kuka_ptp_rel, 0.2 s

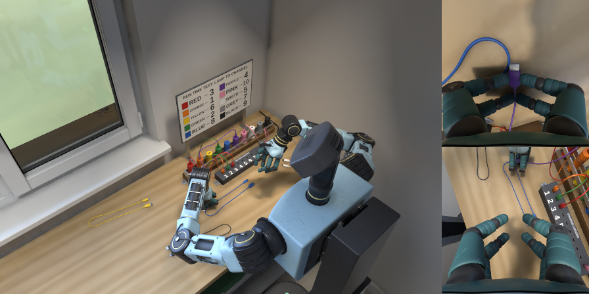R joints 35 59 -31 130 83 -83 74, 408 -145 166, 17 47 -87, 94 -33 0, 21, tips 18 -19 131, 19 19 131, -19 18 131, -19 -19 131. L joints 51 23 -62 83 51 -87 -76, 519 87 -6, 10 -7 -99, 58 81 0, 12, tips 19 13 108, 19 -15 107, -19 -8 110, -19 8 110. Torso joints 678. Base. Camera -286 624 1294, 56 -44 -70, -64 -77 -2

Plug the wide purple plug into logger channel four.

R: PTP_REL {A1 -0.05, A2 0.06, A3 0.04, A4 0.06, A5 0.02, A6 0.04, A7 0.00}
R: GRIP(21.2)
L: PTP_REL {A1 0.54, A2 0.24, A3 0.40, A4 0.96, A5 0.45, A6 -1.13, A7 0.35}
L: GRIP(0.0)
